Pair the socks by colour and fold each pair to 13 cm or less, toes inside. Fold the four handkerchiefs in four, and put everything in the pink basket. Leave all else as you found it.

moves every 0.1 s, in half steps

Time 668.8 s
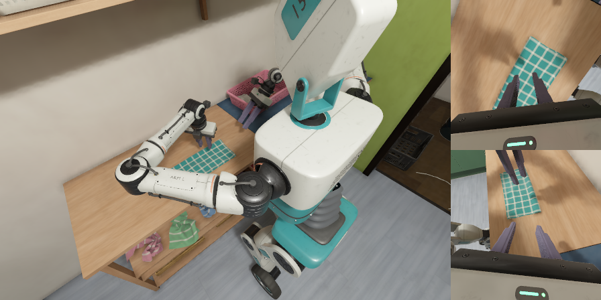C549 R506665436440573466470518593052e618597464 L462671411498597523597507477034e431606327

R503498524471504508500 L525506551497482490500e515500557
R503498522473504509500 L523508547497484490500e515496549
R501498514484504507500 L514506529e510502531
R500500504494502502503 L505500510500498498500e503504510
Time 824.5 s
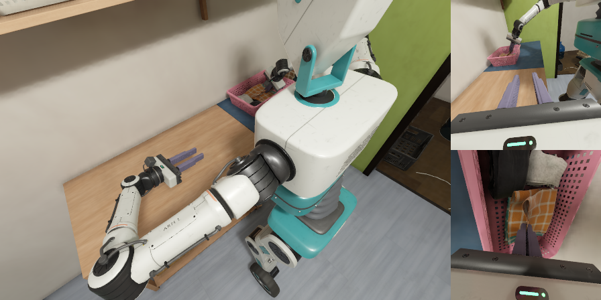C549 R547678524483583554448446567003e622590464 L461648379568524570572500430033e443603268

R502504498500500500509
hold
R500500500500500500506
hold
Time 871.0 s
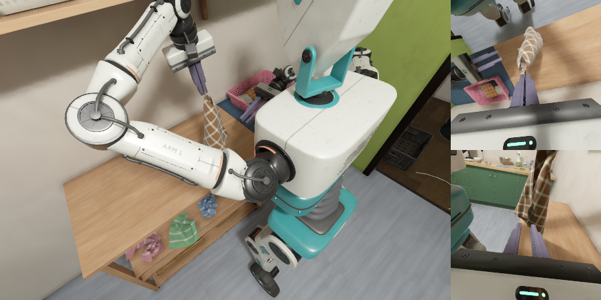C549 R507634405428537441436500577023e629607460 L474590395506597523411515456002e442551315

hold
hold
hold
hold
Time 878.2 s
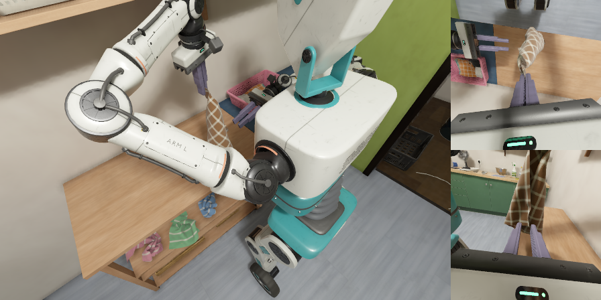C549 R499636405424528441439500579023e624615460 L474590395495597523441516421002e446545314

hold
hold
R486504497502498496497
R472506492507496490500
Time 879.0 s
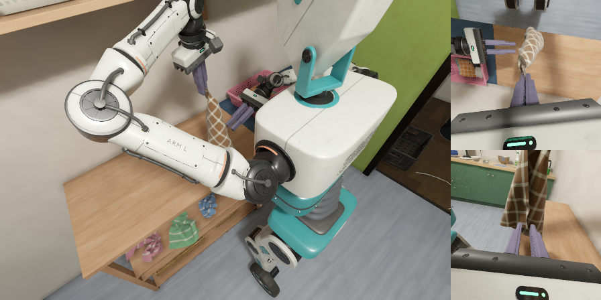C549 R492638402429538441436500577020e612612464 L474590395495597523441516421002e446545314

R487506489
R487506489
R487506489
R488506491
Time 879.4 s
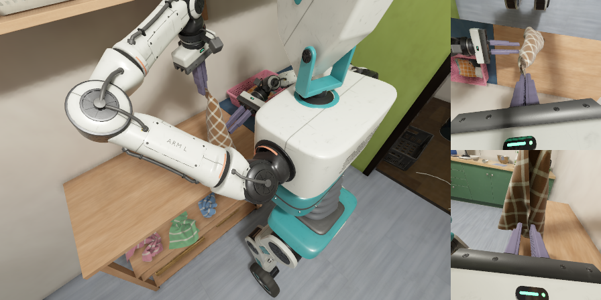C549 R489640400429538441436500577020e608612465 L474590395495597523441516421002e446545314

R492506494
R494504496e492494504
R498502496
hold
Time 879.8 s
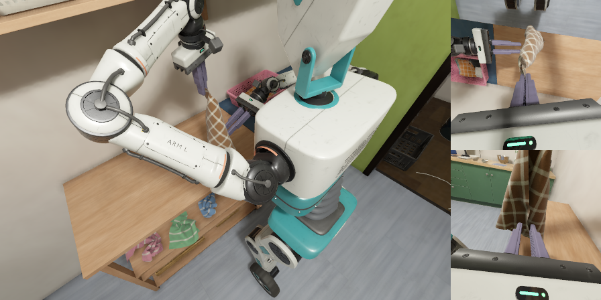C549 R488640399429538441436500577020e606612465 L474590395495597523441516421002e447546314

R500500500
hold
hold
hold
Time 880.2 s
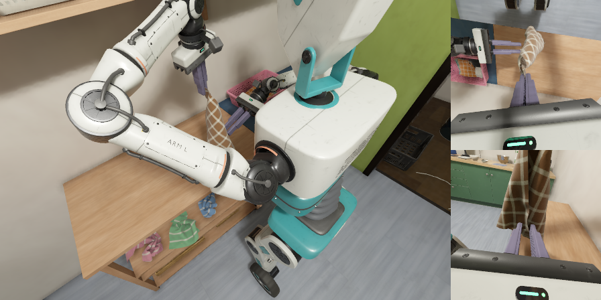C549 R488640399429538441436500577020e606612465 L474590395495597523441516421002e447545314

hold
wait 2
R513492511
R527484521500500500503
R531484526
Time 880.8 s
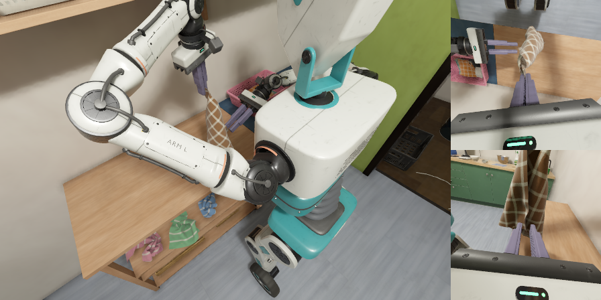C549 R491639401429538441436500577020e610611465 L474590395495597523441516421002e447545314

R527490521
R521494517498500500500 L498500500510500509500e503494482
R517498515498500502500 L498500500517500515500
R515500513498502504500 L500498500521500517500
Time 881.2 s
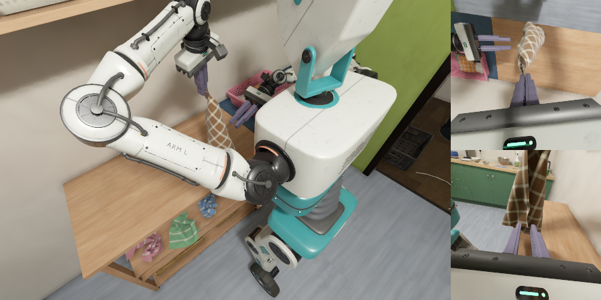C549 R496637406428536441436500577023e617611463 L474590395488594531440518422002e447545311

R515502513498502504500 L500498502523500517500
R515502513498500504500 L498498504523500517500
R513502513498500502500 L496498504521500517500
R511504511496502502500 L494498504521500517500e506496472
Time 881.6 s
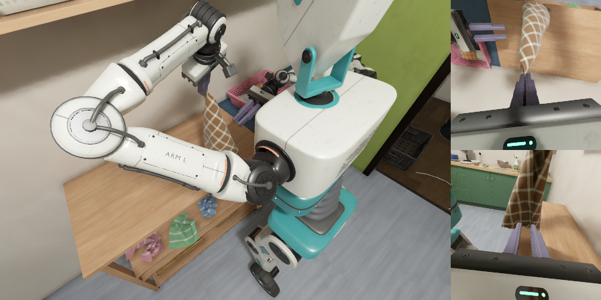C549 R499638408427534441437500578023e622612461 L473590396476585547437523426002e447545305

R511504511496502504500 L494498504521500517500
R512504509498502504500 L494498504521500517500
R510506509 L494498506521500517500
R508508506498500502500 L492498506521498519500
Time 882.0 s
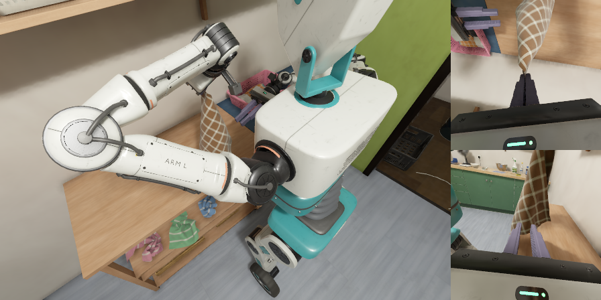C549 R502639410425531441438500578023e626613460 L471589397465572560433526430002e447545299

R506510506498502504500 L492498506521498519500
R504512504498502504500 L492498506523500517500
R502512502498500502500 L492498506521500515500
R500508500498500502500 L496498504512500509500
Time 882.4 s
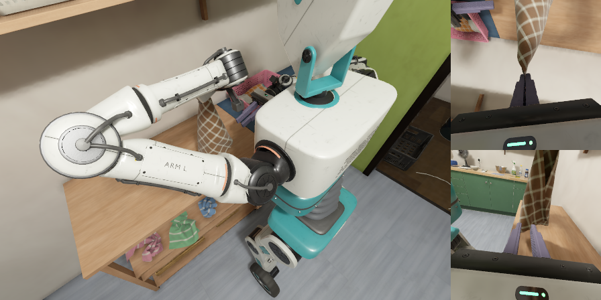C549 R502641411424528441439500579023e628615458 L470589398456557570431528434002e447546297

hold
R500500500
hold
hold
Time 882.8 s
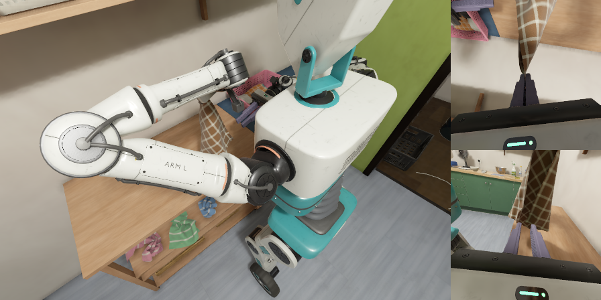C549 R502641411424528441439500579023e628616458 L470589398456557570430528434002e447546297

hold
hold
hold
hold
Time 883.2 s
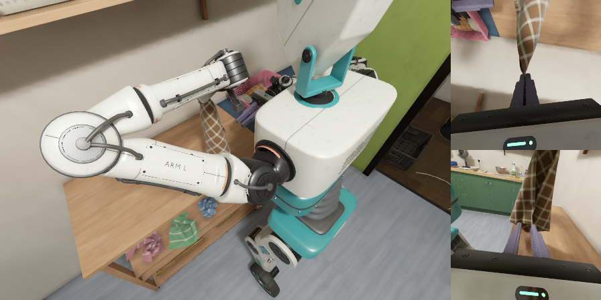C549 R502641411424528441439500579023e628616458 L470589398456557570430528434002e447546297

hold
hold
hold
L500500500502500502500
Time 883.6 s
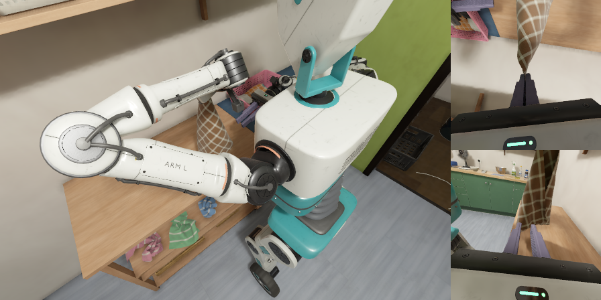C549 R502641411424528441439500579023e628616458 L470589398456556570430528434002e447546297

hold
L500500500500500500500
hold
hold
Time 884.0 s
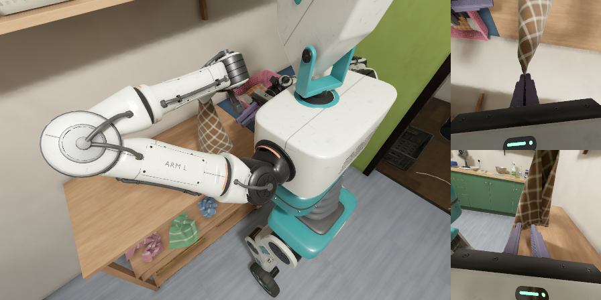C549 R502641411424528441439500579023e628616458 L470589398456556570430528434002e447546297

hold
hold
hold
hold
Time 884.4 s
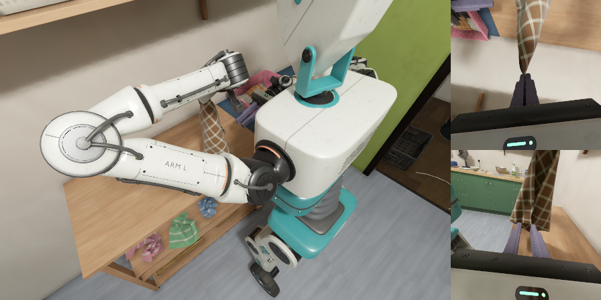C549 R502641411424528441439500579023e628616458 L470589398456556570430528434002e447546297

hold
hold
hold
hold
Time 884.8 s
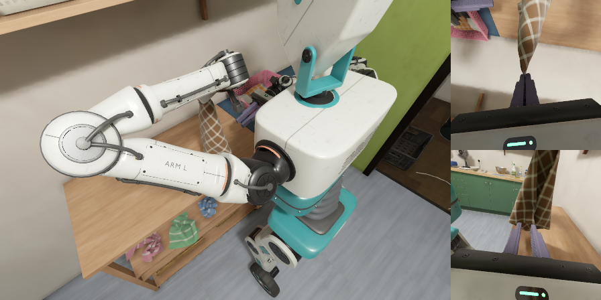C549 R502641411424528441439500579023e628616458 L470589398456556570430528434002e447546297

hold
hold
hold
hold
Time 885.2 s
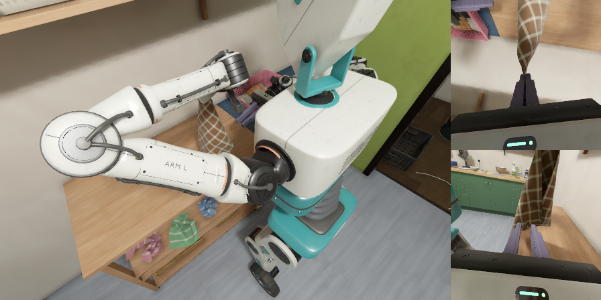C549 R502641411424528441439500579023e628616458 L470589398456556570430528434002e447546297

hold
hold
hold
hold
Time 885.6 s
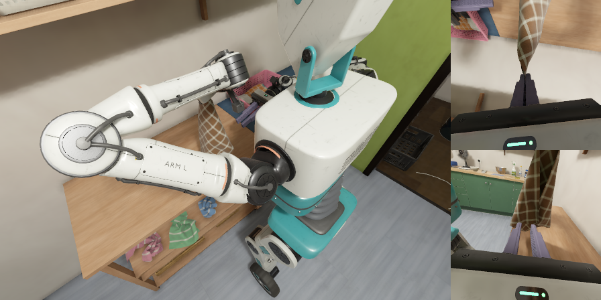C549 R502641411424528441439500579023e628616458 L470589398456556570430528434002e447546297

hold
hold
hold
hold
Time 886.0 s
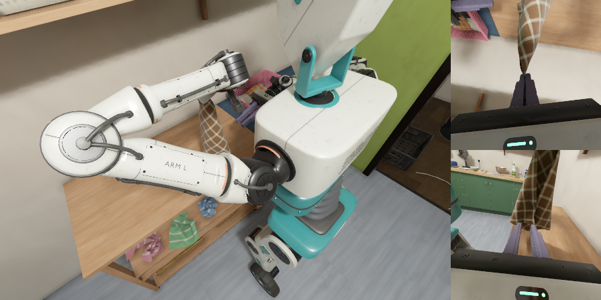C549 R502641411424528441439500579023e628616458 L470589398456556570430528434002e447546297

hold
hold
hold
hold
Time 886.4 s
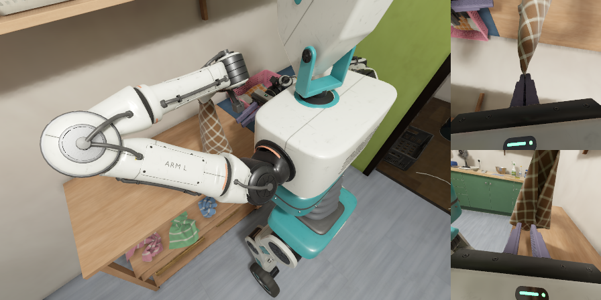C549 R502641411424528441439500579023e628616458 L470589398456556570430528434002e447546297

hold
hold
hold
hold
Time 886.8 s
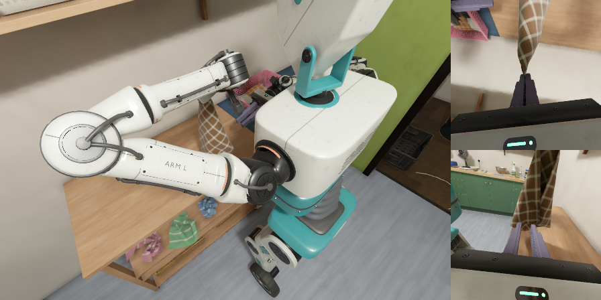C549 R502641411424528441439500579023e628616458 L470589398456556570430528434002e447546297

hold
hold
hold
hold
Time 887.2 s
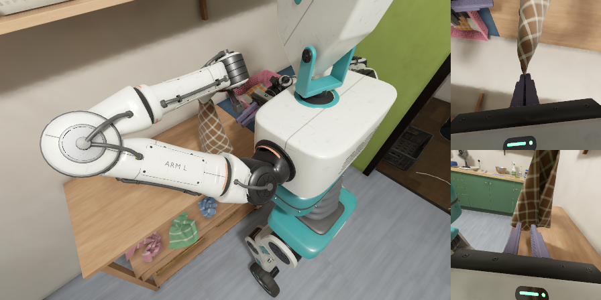C549 R502641411424528441439500579023e628616458 L470589398456556570430528434002e447546297

hold
hold
hold
hold
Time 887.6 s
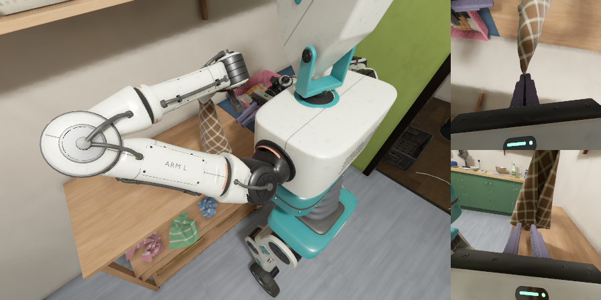C549 R502641411424528441439500579023e628616458 L470589398456556570430528434002e447546297

hold
hold
R500500504 L489498513504508500500e493516486
R497502510 L481496525506514500500
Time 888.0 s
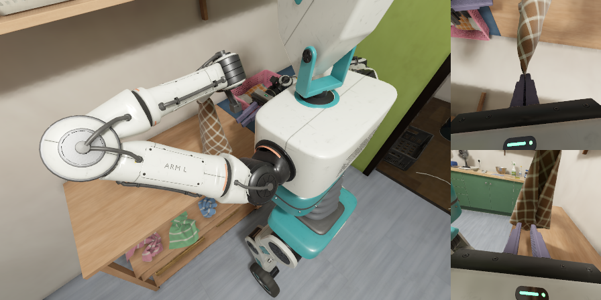C549 R502641411424528441439500579023e628616458 L469588400457555572429528436002e446547296

R495502512 L477496527508516500500
R495502510 L481496525510518503500
R495502510500498500500 L483496523510518503500
R495502510 L483496523508516502500
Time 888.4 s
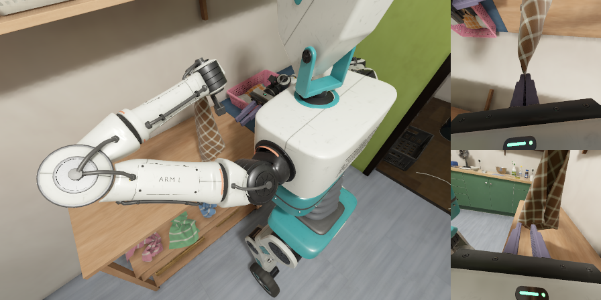C549 R501642414425528440438500578023e627617458 L464588406468550581420531449002e442556291

R493502512 L485496521508516502500
R493504510 L487496519508518500500
R493502510 L489496515508518500500
R493502510500498500500 L491498514508518502500
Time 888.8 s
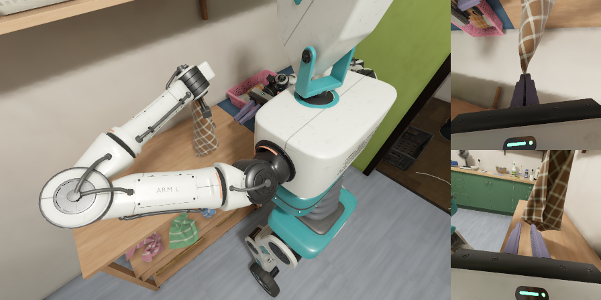C549 R500642416425528440438500578023e626617459 L461587410478545587414533462002e439564287

R491502510 L493498512510518503500
R489504511 L493496512510520501500
R489504511 L493496510510522501500
R489504511500498500500 L495498510510520503500
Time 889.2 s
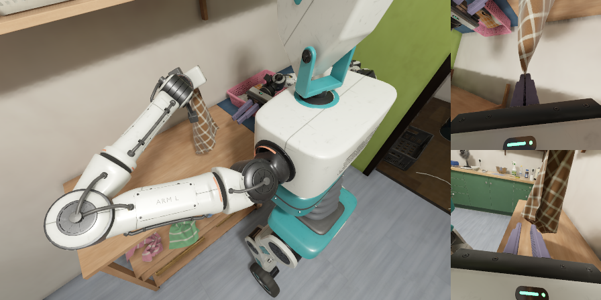C549 R498643419425528440437500578023e623619459 L460586412492538592409534478002e438572282

L498498506506512502500e496524492
R498502502 Le492524504
Le489526509
Le489528511
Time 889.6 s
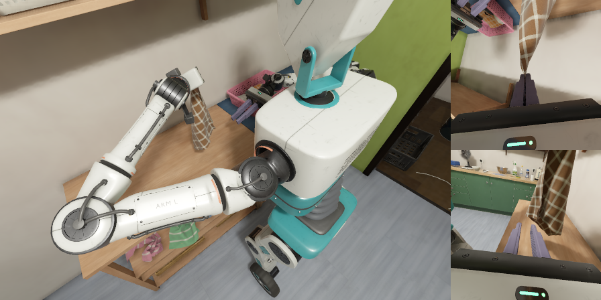C549 R497644419426528439436500577023e622619459 L460586413494536593408533481002e436578282

Le489528511
Le491526512
Le491526512
Le491528514
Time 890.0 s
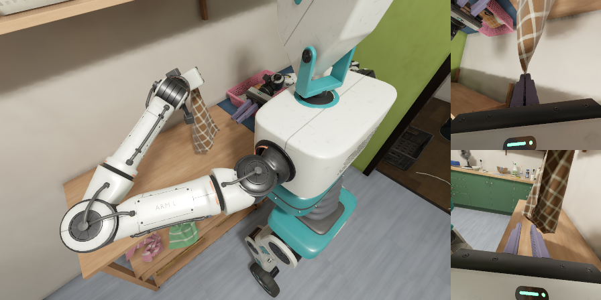C549 R497643419426528439436500577023e622619459 L460586413494536593408533481002e434584284

Le491528514
Le493530516
Re500498502 Le493530516
Le493532520
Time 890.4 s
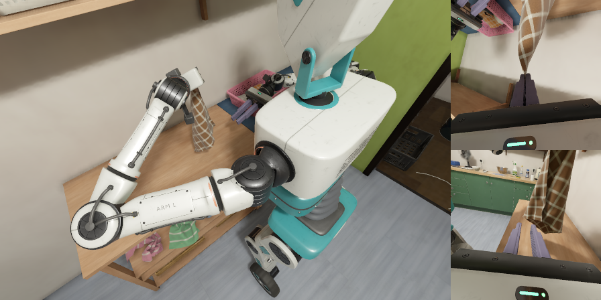C549 R497643419426528439436500577023e622619459 L460586413494536593408533481002e433590288

Le493532520
Re500498500 Le493538524
Le494540528
Le496540528
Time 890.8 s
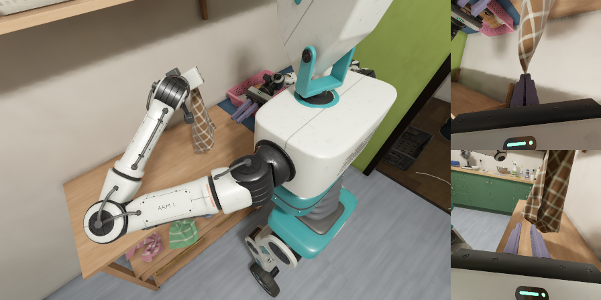C549 R497643419426528439437500577023e622618460 L460586413495536593408534481002e431598293

Le496544534
Le498548540
R500498502500500500503 Le502550540
R496500504 L500498504504508500500e507538514
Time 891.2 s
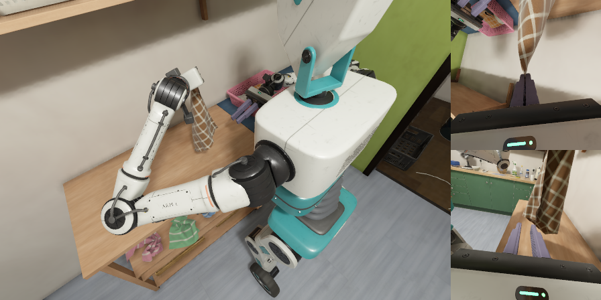C549 R497643419426528439437500577023e622618460 L460586413495536593408534482002e431608301

R490506505 L498500506508516502500
R488506507 L496500506510520503500
R490502507 L498498504510522501500
R492502506 L500498502510522501500
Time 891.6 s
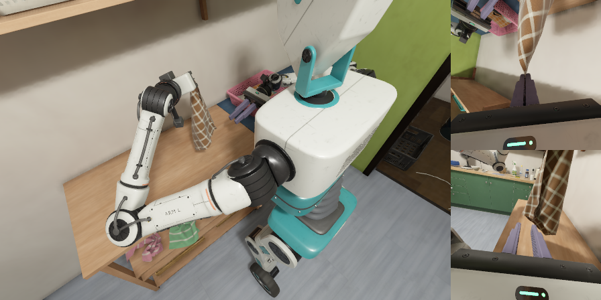C549 R495644421426528439436500577026e620619460 L459586414510529595406533499002e433613296

R492502504 L500498500510520503500
R492502504 L500500498508518502500
R492502502 L500500498508516502500
R492502502 L502498500510518503500
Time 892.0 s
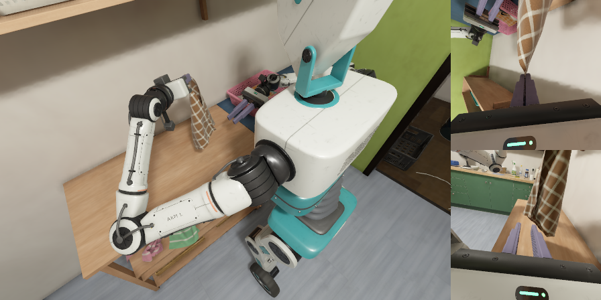C549 R493645422426528439436500577026e618620460 L459586414522523595406531514002e435617292

R492502502 L502498498508518500500
R494502500 L504500498506514500500e507538524
R496500500 L504500498504510502500e512554545
L504498500504508502500e519564565
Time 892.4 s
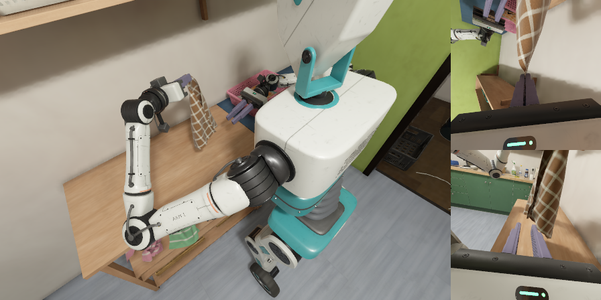C549 R492645422426528439436500577026e617621460 L460586413531520593408530524002e437625297

R498500500 L508492500504506502500e534582610
R496502498 L504496498500502500500e556592651
L498506498496500494500e561568635
L496508500e536532572
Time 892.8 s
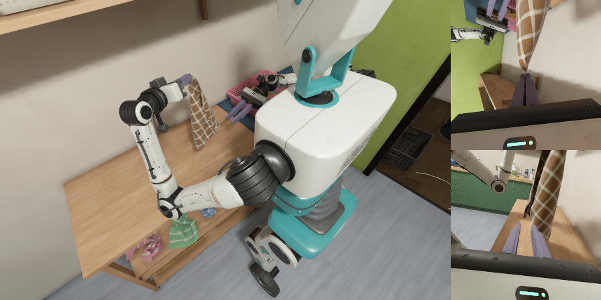C549 R491645422426528439436500577026e616621461 L460585413534518592409530527002e447642323

hold
hold
hold
hold
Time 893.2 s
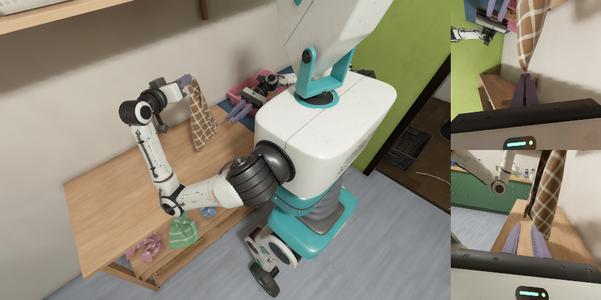C549 R491645421426528439436500577026e616621461 L460586413534519592409531527002e449643326

hold
hold
hold
hold
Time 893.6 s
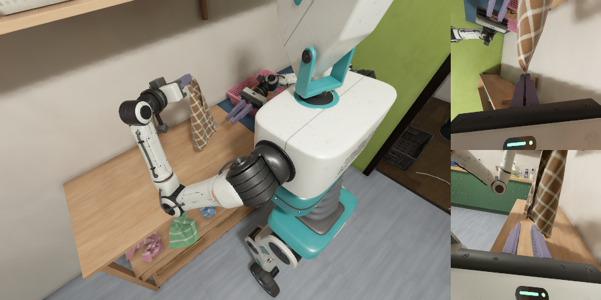C549 R491645421426528439436500577026e616621461 L460585413534519592409531527002e449643326

hold
hold
hold
hold
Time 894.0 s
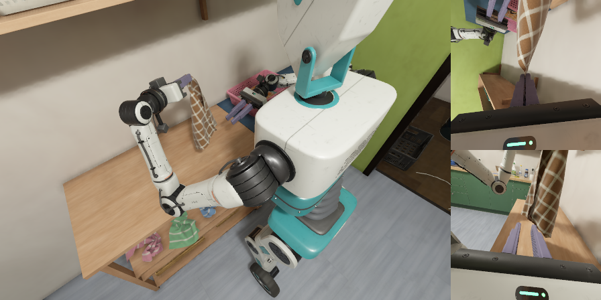C549 R491645421426528439436500577026e616621461 L460585413534519592409531527002e449643326

hold
hold
hold
hold
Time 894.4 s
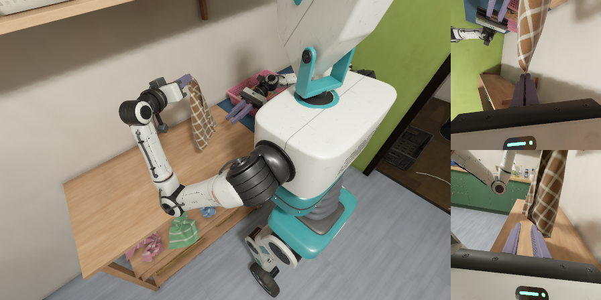C549 R491645421426528439436500577026e616621461 L460585413534519592409531527002e449643326

hold
hold
hold
hold
